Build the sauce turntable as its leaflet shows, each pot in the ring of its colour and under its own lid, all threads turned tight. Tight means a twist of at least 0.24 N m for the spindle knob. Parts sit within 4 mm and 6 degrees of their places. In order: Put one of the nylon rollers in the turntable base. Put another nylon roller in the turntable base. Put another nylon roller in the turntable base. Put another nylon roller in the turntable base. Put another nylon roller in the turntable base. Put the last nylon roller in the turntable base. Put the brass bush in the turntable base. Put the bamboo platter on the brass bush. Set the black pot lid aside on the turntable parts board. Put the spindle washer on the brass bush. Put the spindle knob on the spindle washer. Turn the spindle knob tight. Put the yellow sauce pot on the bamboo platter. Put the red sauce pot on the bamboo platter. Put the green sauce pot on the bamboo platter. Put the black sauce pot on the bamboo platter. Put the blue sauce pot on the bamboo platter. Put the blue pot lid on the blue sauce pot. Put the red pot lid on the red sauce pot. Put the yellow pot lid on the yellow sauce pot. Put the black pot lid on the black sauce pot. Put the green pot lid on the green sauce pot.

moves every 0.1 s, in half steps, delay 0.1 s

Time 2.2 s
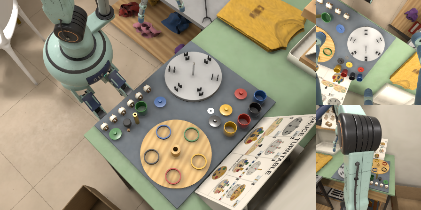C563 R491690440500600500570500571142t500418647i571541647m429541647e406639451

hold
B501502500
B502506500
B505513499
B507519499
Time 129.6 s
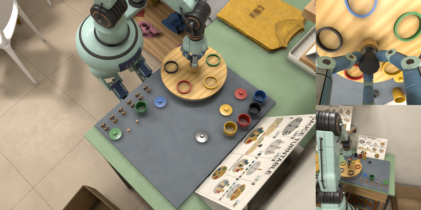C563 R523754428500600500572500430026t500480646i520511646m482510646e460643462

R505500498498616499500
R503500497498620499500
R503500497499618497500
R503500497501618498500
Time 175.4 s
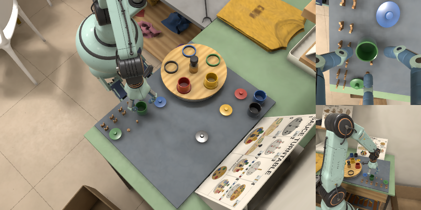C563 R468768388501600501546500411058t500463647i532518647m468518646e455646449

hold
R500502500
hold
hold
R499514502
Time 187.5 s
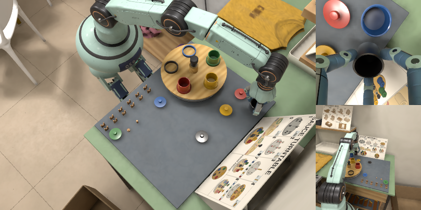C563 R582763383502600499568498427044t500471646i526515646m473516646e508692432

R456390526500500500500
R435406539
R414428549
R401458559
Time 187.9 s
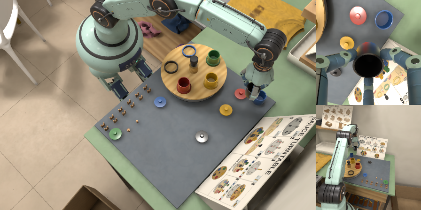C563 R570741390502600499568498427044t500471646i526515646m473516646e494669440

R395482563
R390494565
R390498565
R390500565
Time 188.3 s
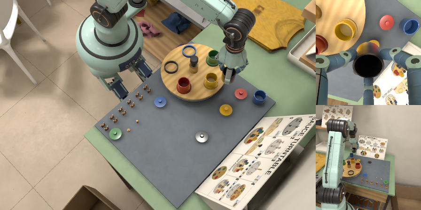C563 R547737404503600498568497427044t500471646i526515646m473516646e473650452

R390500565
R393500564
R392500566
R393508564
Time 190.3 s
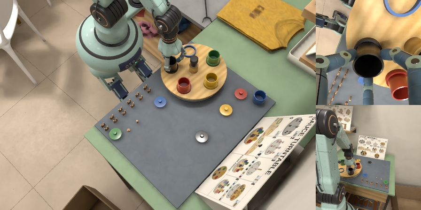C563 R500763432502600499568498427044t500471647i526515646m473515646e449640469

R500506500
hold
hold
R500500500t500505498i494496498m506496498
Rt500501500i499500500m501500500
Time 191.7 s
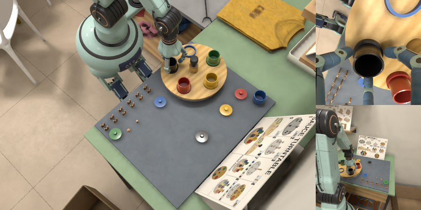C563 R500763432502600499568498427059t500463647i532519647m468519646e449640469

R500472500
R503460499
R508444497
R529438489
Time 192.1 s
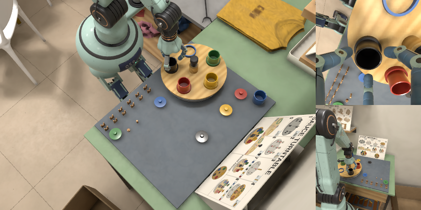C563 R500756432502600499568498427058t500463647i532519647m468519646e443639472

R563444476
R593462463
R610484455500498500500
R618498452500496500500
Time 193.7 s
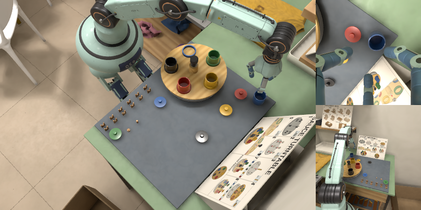C563 R587756397499600501573501432058t500463647i532519647m468519646e512693438

R511568494
R503542497
R501522498
hold
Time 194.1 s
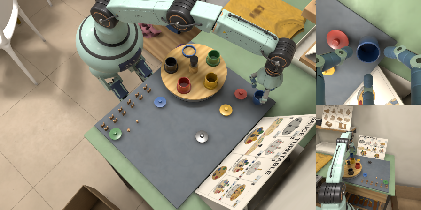C563 R590769396500600500573500432058t500463647i532519647m468519646e514697437

hold
hold
R500514500500496500500
R500528500500492500500
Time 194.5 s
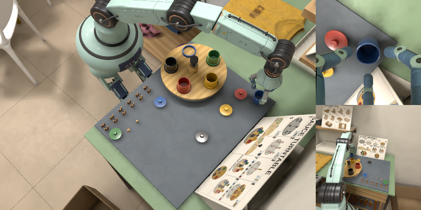C563 R590769396500600500574500432058t500463647i532519647m468519646e514697437

R500534500
R500532500
R499526502
R500516500
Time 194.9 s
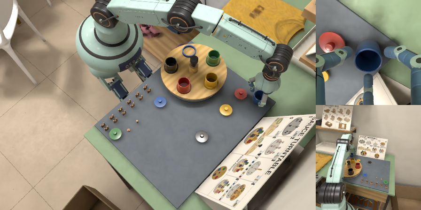C563 R590777396500600500576500435058t500463647i532519647m468519646e514699436

R500508500
hold
hold
hold
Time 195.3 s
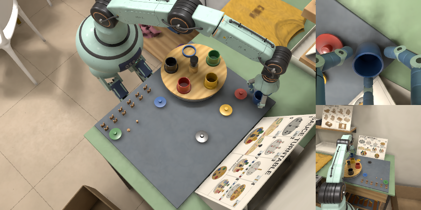C563 R590778396500600500576500435058t500463647i532519647m468519646e514700436

Rt500505500i496497500m504498500
hold
Rt500505500i496497500m504498500
Rt500505500i495497500m504498500
Rt500505500m504498500
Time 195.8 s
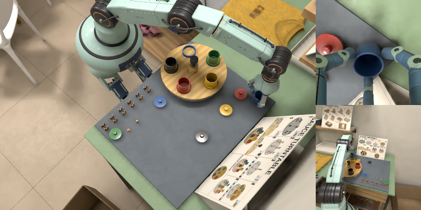C563 R590778396500600500576500435048t500468647i528516647m472516646e514700436

Rt500500499i495498500m504498500
Rt500503499i497498499m503498499
Rt500507498i492495497m508495497
Rt500512497i488493495m512493495
Ri487493494m512493495
R500494500i487493495
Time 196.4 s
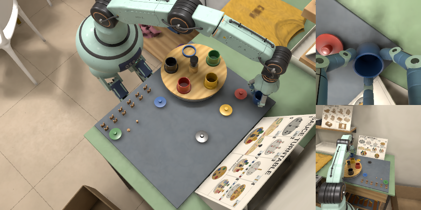C563 R590778396500600500576500435044t500470647i526515646m473516646e514700436

R500482500i488493495
R497466501
R494448504m512492496
R482430516
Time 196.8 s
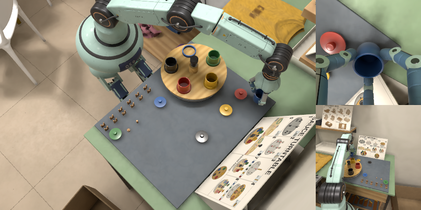C563 R589771397500600500576500435044t500470647i526514646m473516646e513696437

R461418533
R439418549
R422432562
R412448570
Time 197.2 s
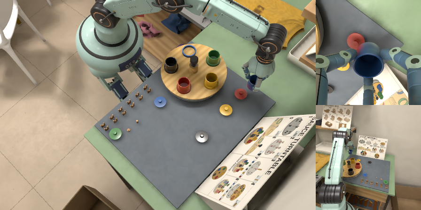C563 R577755407501600500576499435044t500470647i525514646m473516646e501672444

R406462574
R406474574
R405482576
R402488577
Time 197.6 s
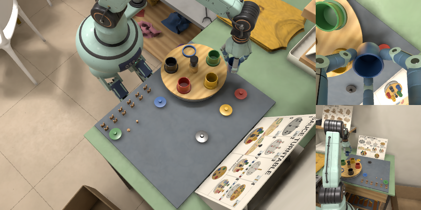C563 R556749423501600499576499435044t500470647i525514646m473516646e481653454

R402492577
R401498579
R401504581
R408514573
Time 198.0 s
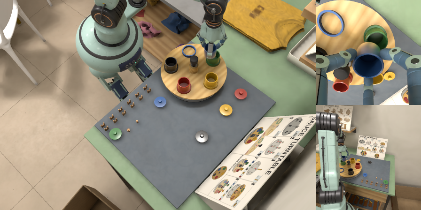C563 R534748440501600499576499435044t500470647i525514646m473516646e462643463

R416530566
R439540549
R465544528
R485536513
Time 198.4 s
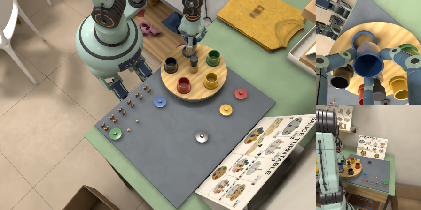C563 R521756451501600500576499435044t500470647i525514646m473516646e454641466

R496518505
hold
hold
hold
R498502499
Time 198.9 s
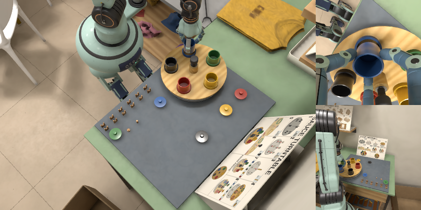C563 R520759452500600500576500435044t500470647i525514646m473516646e455641466

R497506501
R499506502
R500508500
R500514500
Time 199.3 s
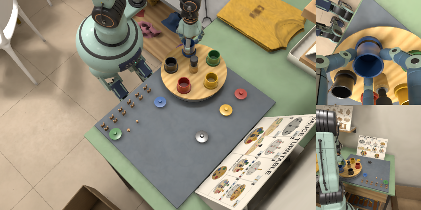C563 R520760452500600500576500435044t500470647i525514646m473516646e455641466

R500518500i488494496m512492495
R500516500
R500512500
R500508500
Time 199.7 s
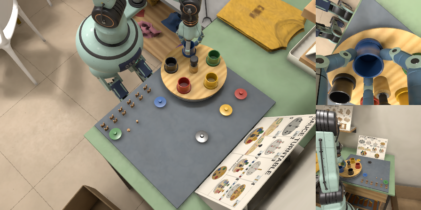C563 R520763452500600500576500435044t500470647i525515646m473515646e458642465

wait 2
Rt500508497i491495497m509494497
Rt500503499i497498499m503498499
Rt500499500i501501500m499500500
Rt500497500i503502500m497501500
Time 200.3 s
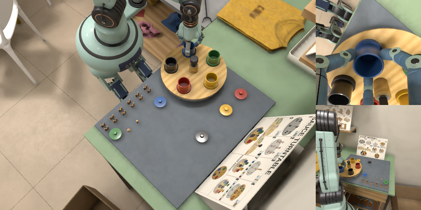C563 R520764452500600500576500435046t500469647i526515647m472516646e458642465

Rt500495500i504502500m496502500
Rt500493500i505503500m495503500
Rt500496500m497502500
Rm499501500
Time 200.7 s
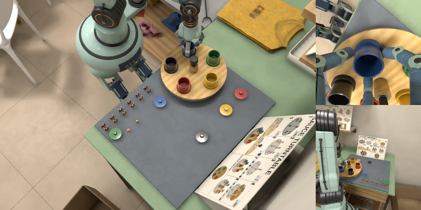C563 R520764452500600500576500435058t500463647i531518647m468518646e458642465

R500498500
R500492500
R500486500
R500478500
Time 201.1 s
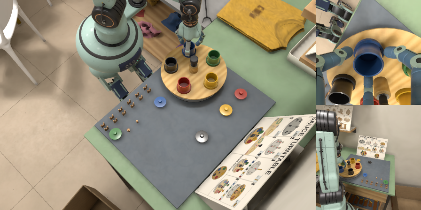C563 R520762452500600500576500435058t500463647i532519647m468519646e457642465

R498468499
R493454490500504500500
R485444474500508500500
R467448441500516500500
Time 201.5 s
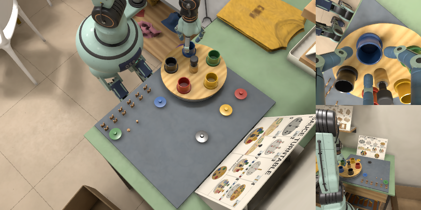C563 R518753449500600500574500432058t500463647i532519647m468519646e450640468

R448464411500522500500
R438482394500524500500
R436498393499522502500
R437512391498524504500
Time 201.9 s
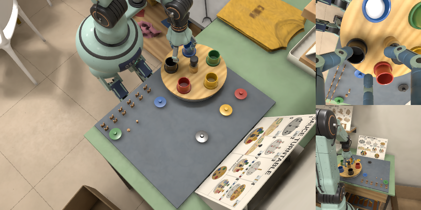C563 R506748428501600501561500421058t500463647i532519647m468519646e446639471

R437522391499524502500
R437538395497524501500
R441554401497524503500
R453574420497522503500
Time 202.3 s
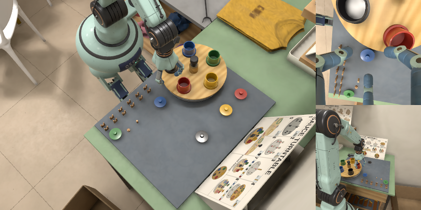C563 R492755405501600501546501411058t500463647i532519647m468519646e454641463

R466586443497520501500
R481574470497514501500
R490558487
R497534497
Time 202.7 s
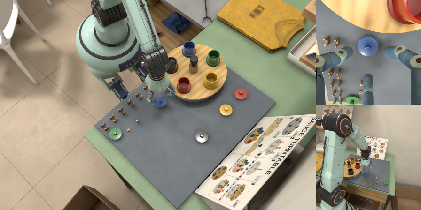C563 R487771397500600501537500407058t500463647i532519647m468519646e460646450

hold
R500504500
R500502500500502500500
hold
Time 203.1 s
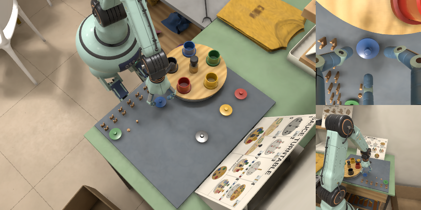C563 R487773397500600500536500407058t500463647i532519647m468519646e461647449

R500500500500500500500
Rt500506500i495497500m505497500
R500506500t500512500i490494500m510494500
R497514501t500512500i490494500m510494500
R497520501i490494500m510494500
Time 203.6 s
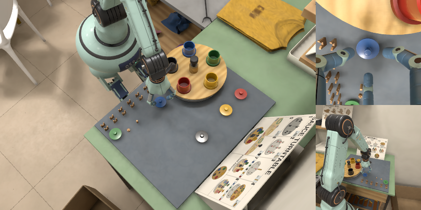C563 R487774397500600500536500407044t500471647i526515647m473515647e461647448

R500522500t500504499i495497499m505498499
R500522500t500503500i496498500m503498500
R500522500t500503499i497498499m503498499
R500518500t500506498i493496497m507496497
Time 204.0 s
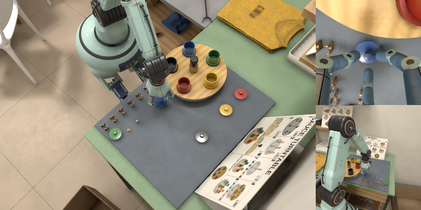C563 R487778397500600500536500407029t500477646i519511646m480511646e463649445

R500514500t500502499i498498499m502499499
R500508500t500504499i495497498m505497498
R500506500t500499501i501500501m499501501
Rt500502499i496498499m504498499
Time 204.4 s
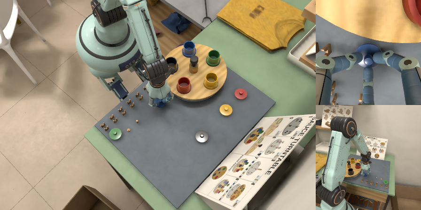C563 R487781397500600500536500407019t500481645i515508645m485509644e464650444

Rt500497501i504503502m496502502
Rt500497501
hold
Rt500503501i497498501m502499501
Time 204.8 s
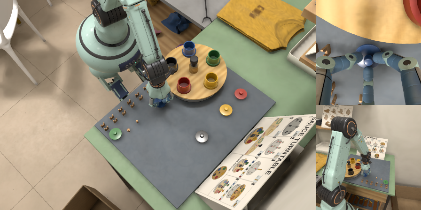C563 R487781397500600500536500407024t500479646i517510646m483510646e464650444

Ri497498501
Rt500504500i496497500m504498500
Rt500505500i495497500m504498500
Rt500505500i495497500m504498500
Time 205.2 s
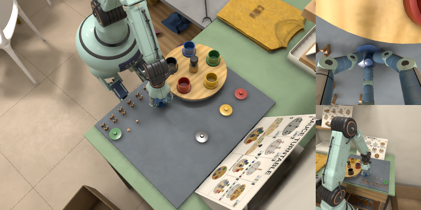C563 R487781397500600500536500407018t500483646i514508647m485508647e464650444

Rt500505500i495497500m504498500
Rt500499500i500500499m504497500
Rt500502499i496498498m502499499
Rt500506497i492495495m506497496
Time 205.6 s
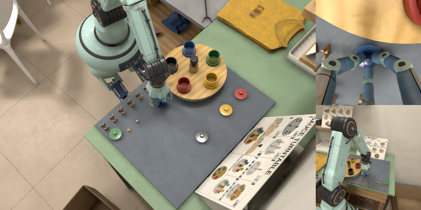C563 R487781397500600500536500407013t500485647i513507647m488507647e464650444

Rt500509496i488493494m508495495
R500498500
R500488500i490494495
R500474500m508496496
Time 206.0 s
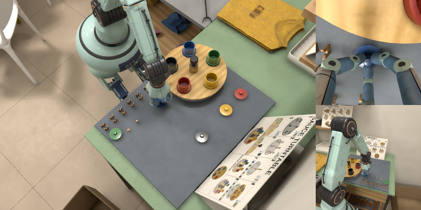C563 R487780397500600500536500407011t500486647i511507647m488506646e463649444

R501456503
R504436506
R511410516500498500500
R518392532500496500500t500508496i490493494m509495495
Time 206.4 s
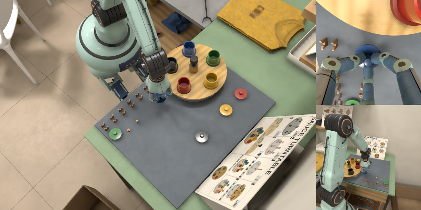C563 R488766399500600500537500407011t500486647i511507647m489507646e458644454

R535406559500492500500t500509496i489492494m510494495
R552430585502488501500t500510496i488491493m511493494
R561466599502486501500t500511495i487491492m512493493
R567488611502486501500
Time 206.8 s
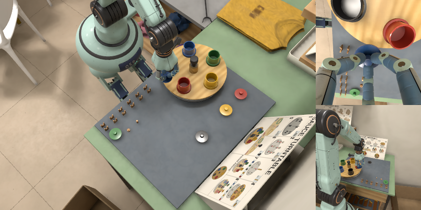C563 R498751416500600499544499410010t500486647i511506647m489506646e449640469

R568500613502488501500
R570502614503488499500
R566502608503492499500
R557502598503496499500
